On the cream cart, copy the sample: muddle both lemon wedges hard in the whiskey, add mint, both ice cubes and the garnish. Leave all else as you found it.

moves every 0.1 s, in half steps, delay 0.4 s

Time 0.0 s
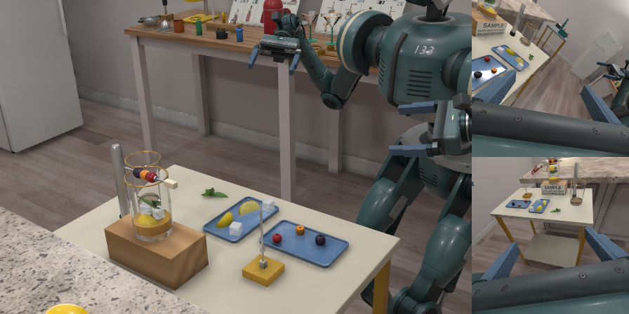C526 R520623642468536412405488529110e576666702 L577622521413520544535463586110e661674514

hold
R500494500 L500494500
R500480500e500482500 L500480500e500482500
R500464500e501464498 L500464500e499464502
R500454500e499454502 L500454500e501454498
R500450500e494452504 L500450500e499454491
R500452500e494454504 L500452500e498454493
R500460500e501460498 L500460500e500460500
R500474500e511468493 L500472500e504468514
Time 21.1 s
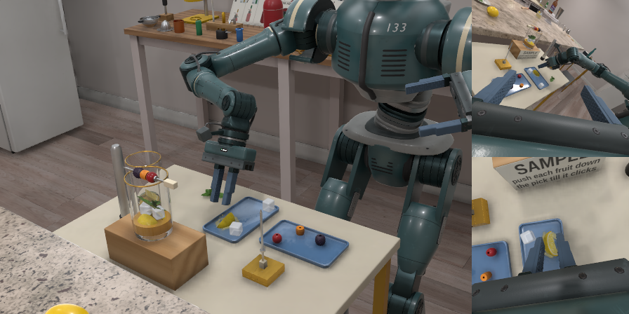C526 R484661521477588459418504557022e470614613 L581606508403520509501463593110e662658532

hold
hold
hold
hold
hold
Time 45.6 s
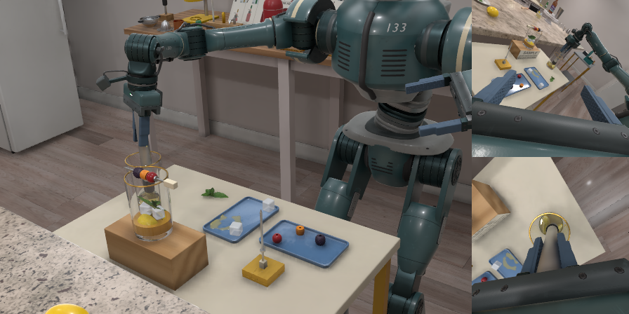C526 R439634549487599492449500586024e465596623 L581606508403520509501463593110e663658531

hold
hold
R500504500
R500510500
R500514500
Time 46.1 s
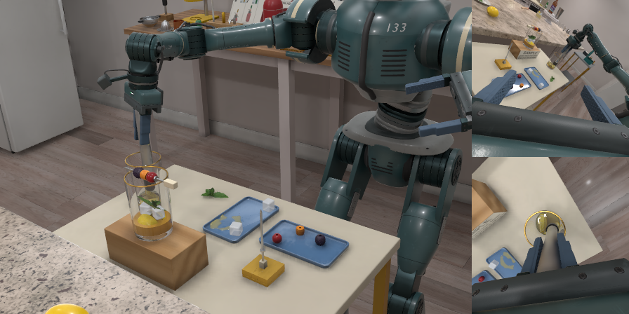C526 R439635551487599492449500586024e465596626 L581606508403520509501463593110e663658531

R500512500
R500512500
R500514500
R500514500
hold
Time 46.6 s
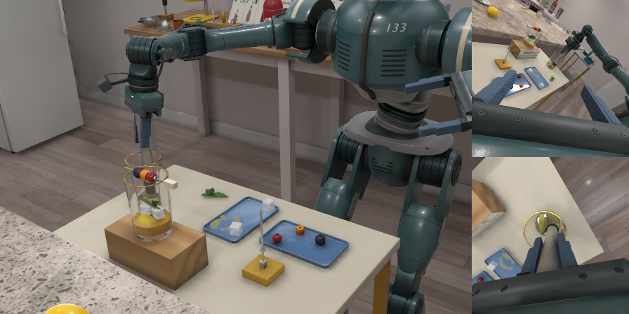C526 R439637551487599492449500586024e465597626 L581606508403520509501463593110e663658531

R499514502
hold
R500516500
hold
hold
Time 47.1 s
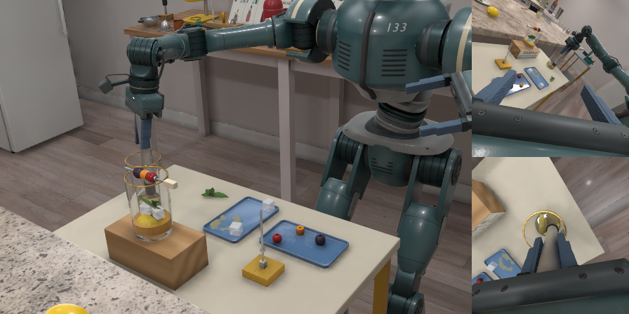C526 R439637551486599492449500586024e465597626 L581606508403520509501463593110e662658532

R498516499500490500500
R498518499500476500500
R500518497501470498500
R501520498501474498500
R500520500
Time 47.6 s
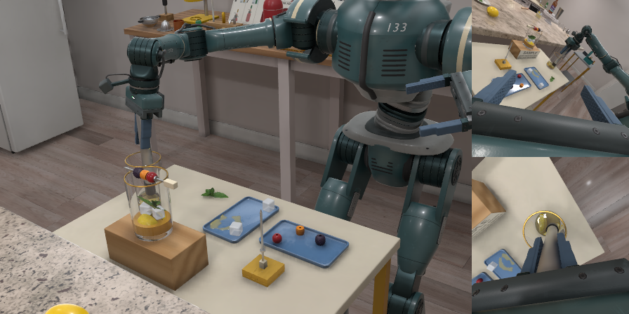C526 R439637550486599492449500586024e465597626 L581606508403520509501463593110e662658532

R499520502501502498500
R499520502501518498500
R499522504501532498500
R499522504501538498500
R499520504503540500500
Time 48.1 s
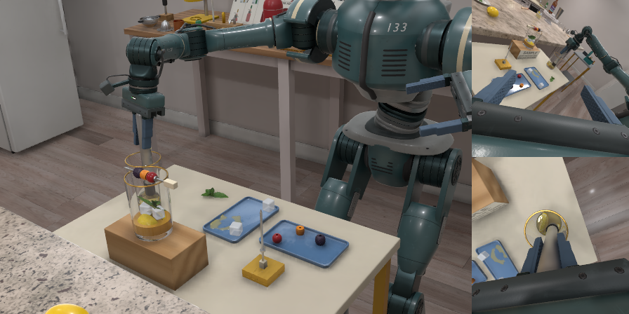C526 R439637550488599489434500575024e465597627 L581606508403520509501463593110e662658532

R497520503504536498500
R497522503501526498500
R497522503501512498500
R499520502503498500500
R500520500503484500500
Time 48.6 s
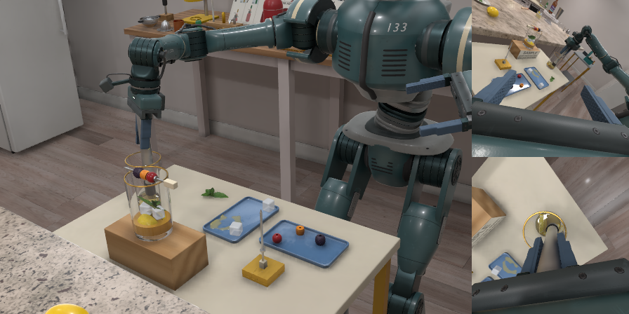C526 R439637551485599493459501591024e465598626 L581606508403520509501463593110e662658532

R500520500503468500500
R500522500503470500500
R499522502503484500500
hold
hold
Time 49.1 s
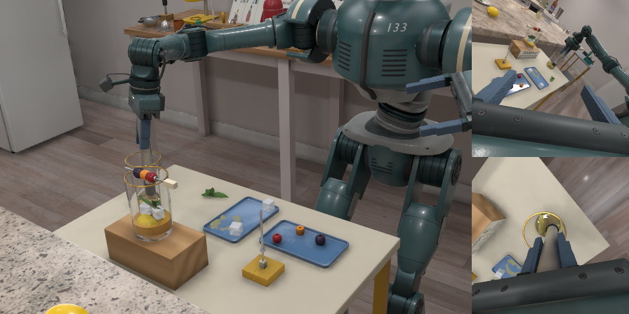C526 R439637551485599493459501591024e465598626 L581606508403520509501463593110e662658532

R499522502503498497500
R499522502503484497500
R500524500503470500500
R500524500503470500500
R500524500504480498500
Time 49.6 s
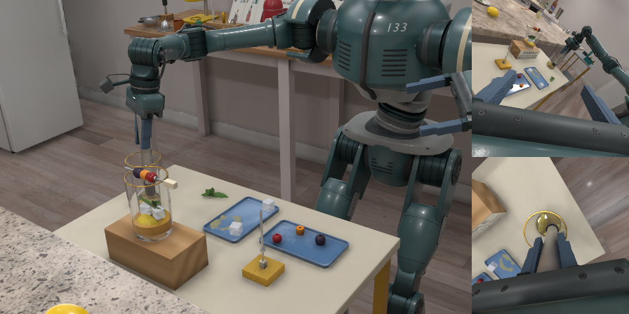C526 R439637550486599491449501586024e465598627 L581606508402520509501463593110e662658532

R499524502504496498500
R497526503503510500500
R499526504501524498500
R496526505503534497500
R496524505504540498500
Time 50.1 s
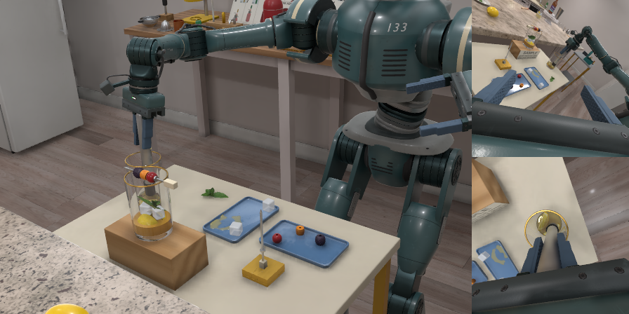C526 R439637550488599489434500575024e465598627 L581606508402520509501463593110e662658532

R498524506504540498500
R498526506503532500500
R499526504503520500500
R497526503504504498500
R497524500504490498500
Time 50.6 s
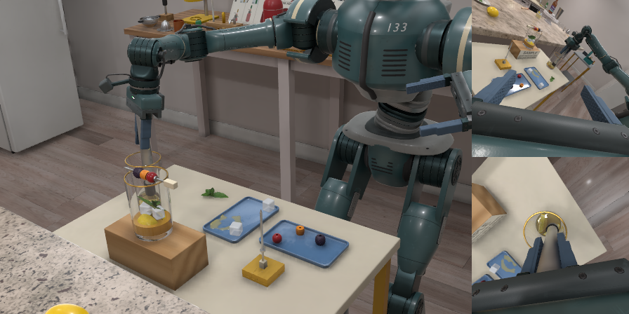C526 R439637550486599492456501590024e465598626 L581606508402520509501463593110e663658532

R499524502503476500500
R500526500503466500500
R500526500503460500500
R498526499504460498500
R500526500504468498500
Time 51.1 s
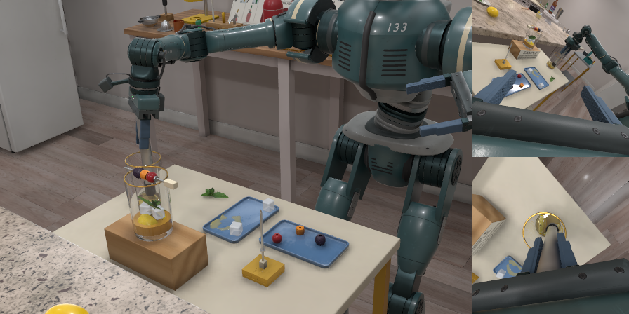C526 R439637551485599493462501592024e465598625 L581606508402520509501463593110e662658532

R500526500504480498500
R500526503503496500500
R499526504504510498500
R496526505503524497500
R496526505503534497500
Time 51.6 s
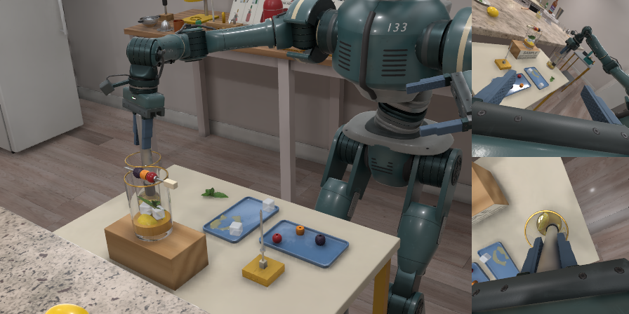C526 R440637550487599489435501576024e465598627 L581606508402520509501463593110e662658532

R498526506504540498500
R498524506504540498500
R496524505504532498500
R497526503503520500500
R497526503503504500500
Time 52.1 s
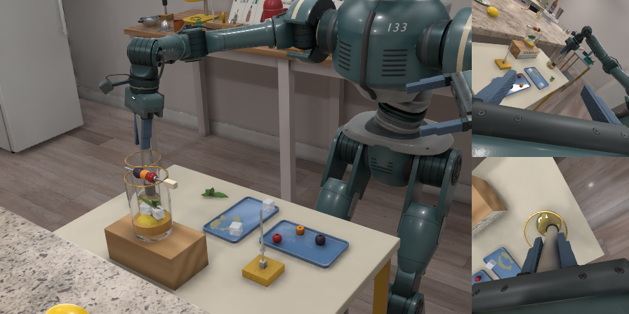C526 R439637550486599491449501586024e465598627 L581606508402520509501463593110e662658532

R499524502503490500500
R499524502503476500500
R500524500503468500500
R499524502504476498500
hold
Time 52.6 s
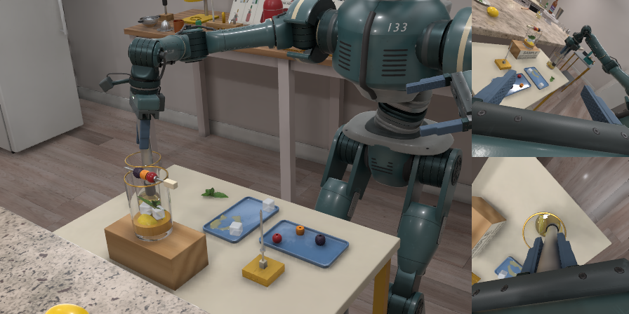C526 R439637551485599493465501594024e465598625 L581606508402520509501463593110e662658532

R499524502
hold
R497502500500500500500
R499498502503500500500
R500496497
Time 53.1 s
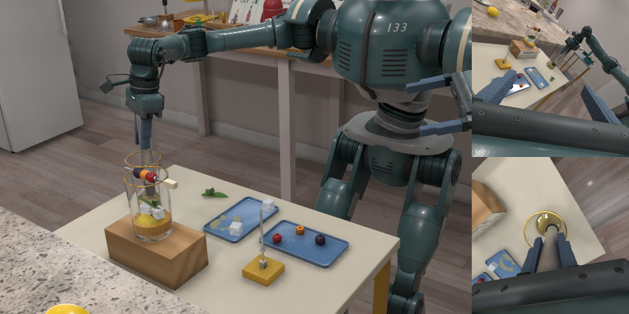C526 R439637550486599491449501586024e465598626 L581606508402520509501463593110e662658532

R501490483
R501486464
R499490460
R499496466
R500498482
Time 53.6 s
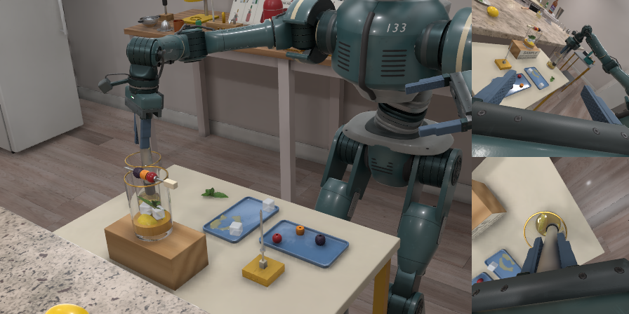C526 R439637550486599492450500586024e465598626 L581606508403520509501463593110e663658531

R499500494
hold
hold
hold
R500500500
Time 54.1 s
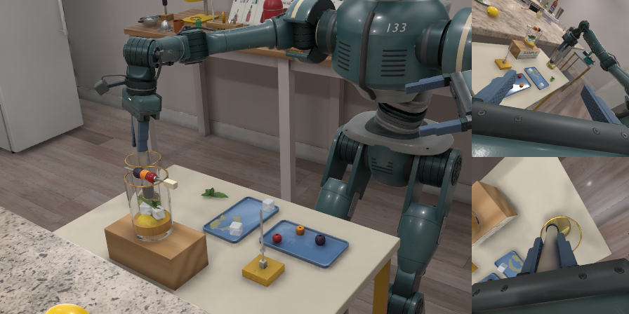C526 R439635542486599492449500586024e466596617 L581606508403520509501463593110e663658531

R500504500
R500510500
R500514500
R500512500
R500512500
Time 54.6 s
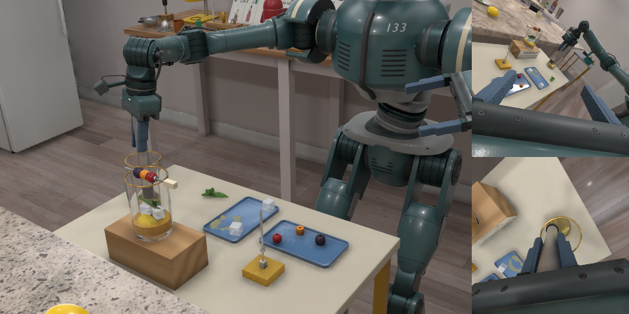C526 R439635542486599492449500586024e466597617 L581606508403520509501463593110e663658531

R500514500
hold
hold
R498514499
hold
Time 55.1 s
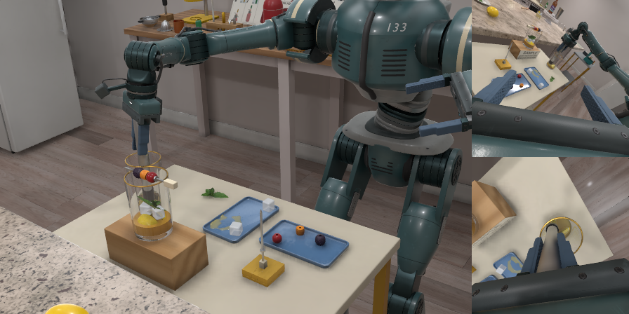C526 R439637542486599492449500586024e466597617 L581606508403520509501463593110e662658532

hold
R500516500500498500500
R500518500500484500500
R500522497501470498500
R500524497501470498500
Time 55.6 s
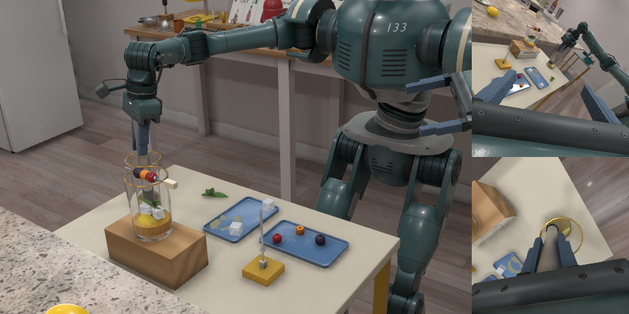C526 R439637542486599492449500586024e466598617 L581606508403520509501463593110e662658532

R501526498501480498500
R500526500501494498500
R499528502501508498500
R497528500501524498500
R496528502501536498500
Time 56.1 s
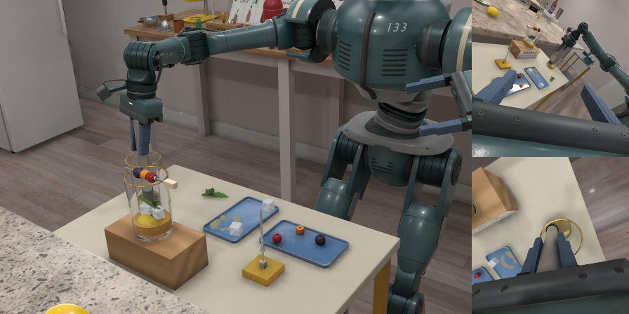C526 R439637542487599489435500576024e466598618 L581606508402520509501463593110e662658532

R497528503501540498500
R497528503501540498500
R497528503501532498500
R496528502503520497500
R497528500503504497500
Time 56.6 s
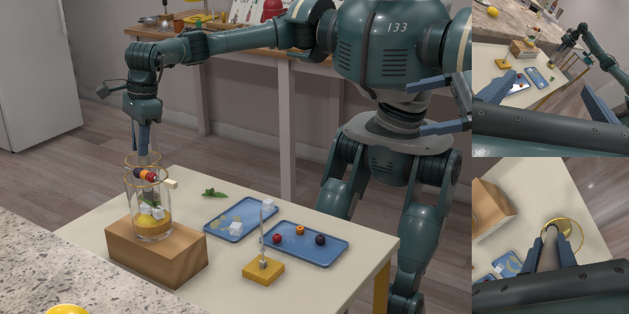C526 R439637542485599491450500586024e466598618 L581606508402520509501463593110e663658532

R500528500503490500500
R500528500503476500500
R498530499501464498500
R498530499501460498500
R498530499501460498500
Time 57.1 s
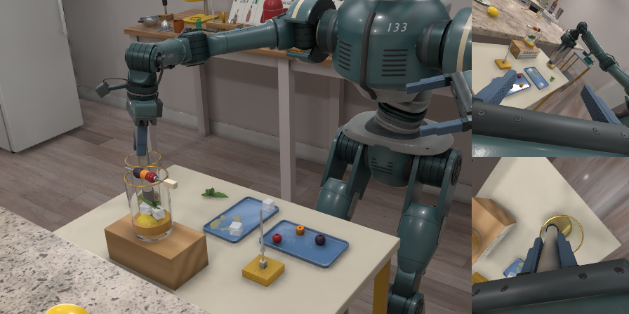C526 R439637542485599494465501594024e466598616 L581606508402520509501463593110e662658532

R498528499504468498500
R500530500504480498500
R500530500501496498500
R499530502501510498500
R499530502503524497500
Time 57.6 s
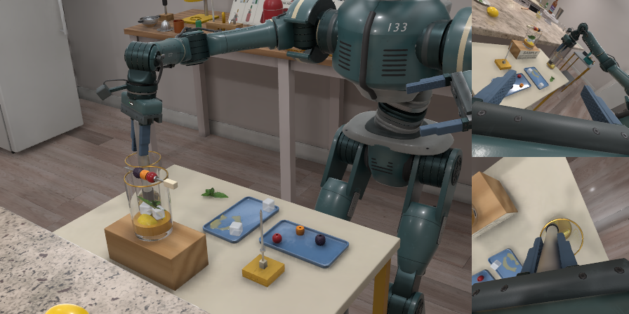C526 R439637542487598489438500578024e466598618 L581606508402520509501463593110e662658532

R496530502503534497500
R497530503503540497500
R497528503501540498500
R497528503501532498500
R497528503501520498500
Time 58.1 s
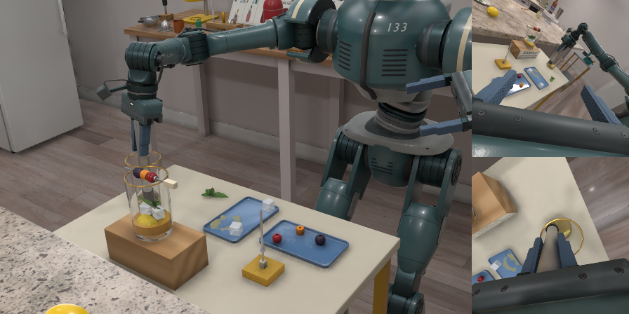C526 R439637542486598490443500582024e466598618 L581606508402520509501463593110e662658532

R499528502501504498500
R497530500504490498500
R498530499504476498500
R498528499503466500500
R500530500501460498500
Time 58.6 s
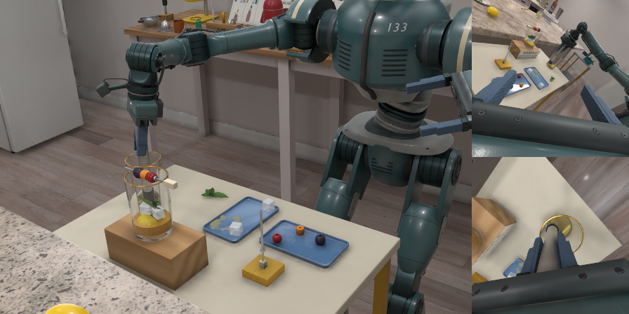C526 R439637542484599493466501594024e466598617 L581606508402520509501463593110e662658532

R500530500501460498500
R501530498504468498500
R498530499504480498500
R498530499503494497500
R499530502501508498500
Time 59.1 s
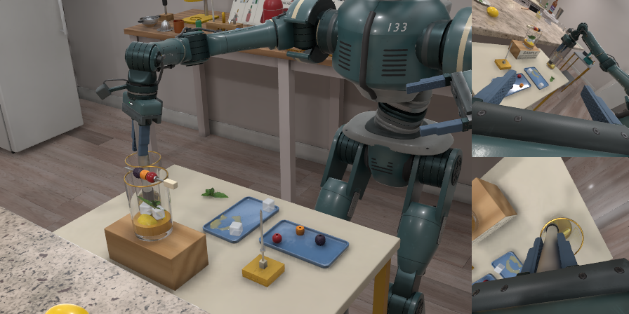C526 R439637542486598490443500582024e466598618 L581606508402520509501463593110e662658532

R499530502501524498500
R497530503503536497500
R497530503503540497500
R497528503503540497500
R497530503501532498500
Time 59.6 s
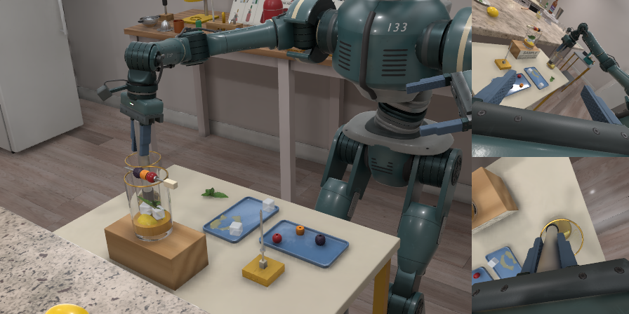C526 R439637542486598489438500578024e466598618 L581606508402520509501463593110e662658532

R497530503501520498500
R499530502501504498500
R497528500503490497500
R498530499503476497500
R498530499503468500500
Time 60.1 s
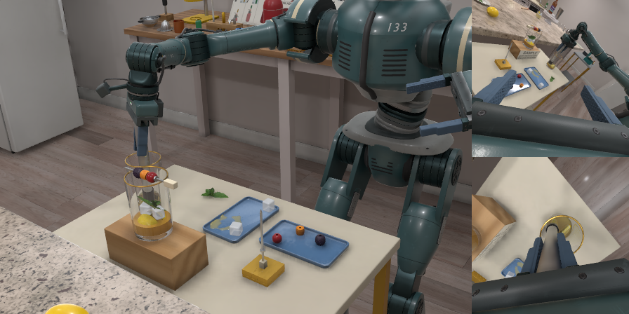C526 R439637542484599494465500594024e466598616 L581606508402520509501463593110e662658532

R500530500503476500500
hold
hold
R497500500
R497496503
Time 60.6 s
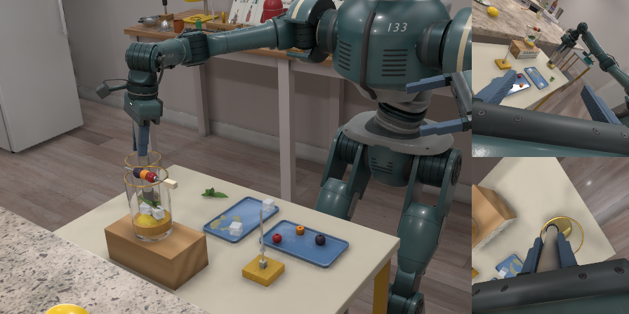C526 R439637542485598491451500587024e466598617 L581606508402520509501463593110e662658532

R500490518500500497500
R505484535
R502486538
R500496531
R500500518
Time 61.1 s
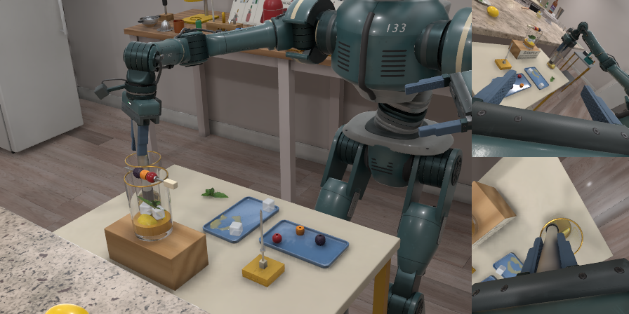C526 R439637542486599492449500586024e466598617 L581606507403520509501462593110e662658531

hold
hold
hold
hold
hold
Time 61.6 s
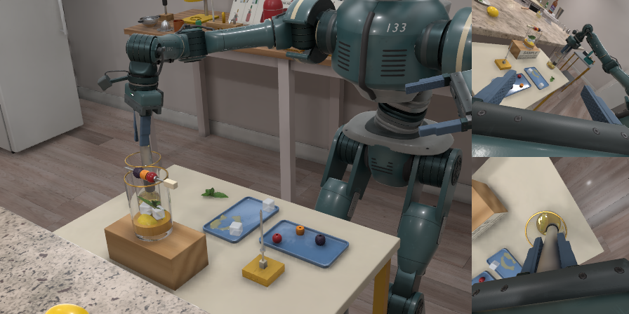C526 R439635550486599492450500586024e465598625 L581606508403520509501463593110e663658531

R500504500
R500510500
R500514500
R500512500
R500514500
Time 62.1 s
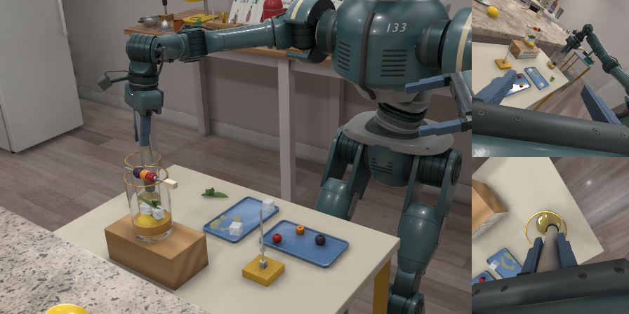C526 R439635550487599492450500586024e465598625 L581606508403520509501463593110e662658531

R500514500
hold
R500514500
hold
hold
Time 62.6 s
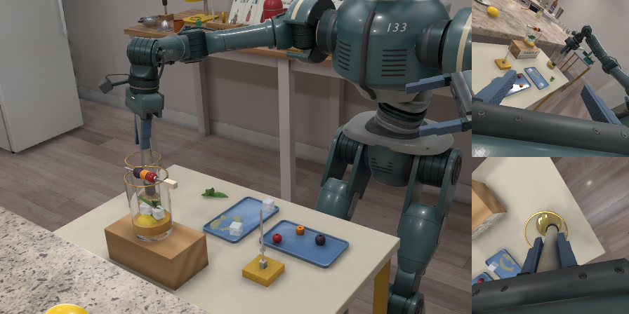C526 R439637550486599491450500586024e465598625 L581606508403520509501463593110e662658532

hold
R500516500501492498500
R500520500501476498500
R501522498501468498500
R501524498501474498500
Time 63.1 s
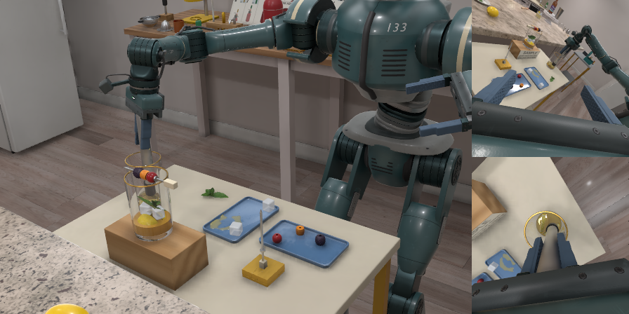C526 R439637550486599491450500586024e465599625 L581606508403520509501463593110e662658532

R500526500
R499526502501502498500
R499526502501516498500
R497526503503530497500
R497528503503538497500
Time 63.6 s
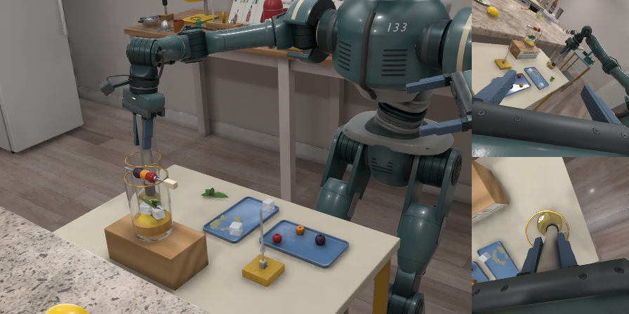C526 R440637549488599489435500576024e465599626 L581606508402520509501463593110e662658532

R499528504501542498500
R499528504503536500500
R497528503504526498500
hold
R497528503501498498500
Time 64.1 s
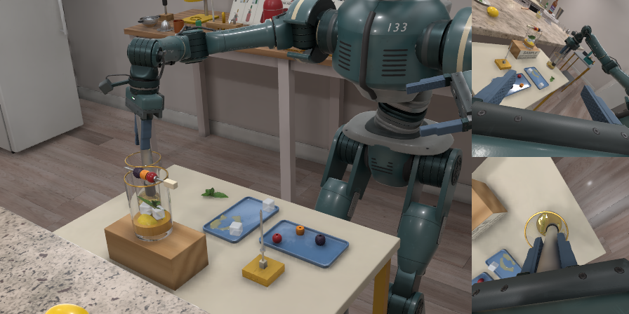C526 R439637550486599491453501588024e465599625 L581606508402520509501463593110e662658532

R497526503501484498500
R497528500503470500500
R498528499504462498500
R500528500503458500500
R500528500503464500500
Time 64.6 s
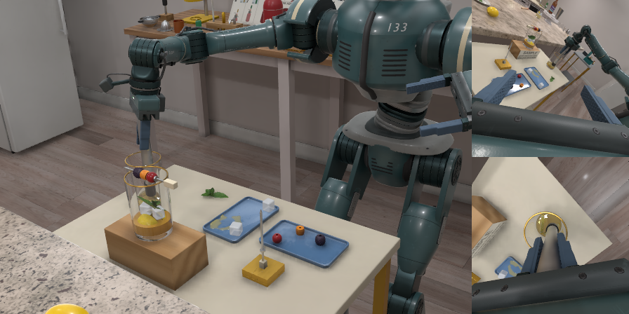C526 R439637550485599493464501593024e465599625 L581606508402520509501463593110e662658532

R500528500504474498500
hold
R499528502504502498500
R499528504504516498500
R498528506504530498500
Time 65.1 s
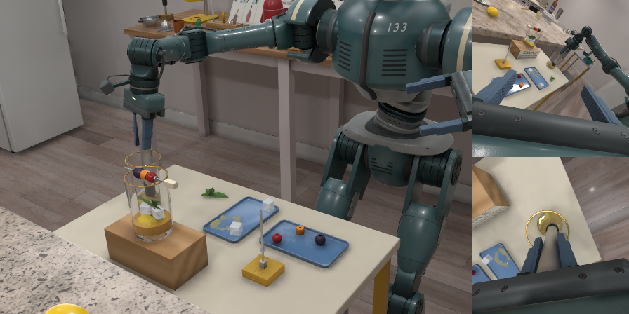C526 R440637549487599488437501578024e465599626 L581606508402520509501463593110e662658532

R498528506503538497500
R498528506503542497500
R498528506504536498500
R499528504504526498500
hold
